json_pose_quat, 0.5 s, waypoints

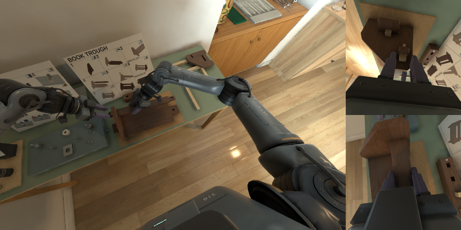R 540 78 116, 2 70 -71, 100 -2 1, 40. L 543 202 170, 0 -42 -91, 100 -3 1, 34. Base. Camera 211 -22 703, 33 -14 -93, -39 -92 0
{"right": {"position": [0.540, 0.078, 0.116], "rotation": [0.263, -0.660, -0.648, -0.273], "gripper": 0.040}, "left": {"position": [0.543, 0.202, 0.170], "rotation": [0.153, 0.700, 0.681, -0.150], "gripper": 0.034}, "base": [0.000, 0.000, 0.000]}

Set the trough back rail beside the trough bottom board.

{"right": {"position": [0.539, 0.076, 0.114], "rotation": [0.281, -0.654, -0.641, -0.288], "gripper": 0.060}, "left": {"position": [0.542, 0.186, 0.225], "rotation": [0.130, 0.610, 0.764, -0.166], "gripper": 0.052}, "base": [0.001, 0.000, 0.000]}
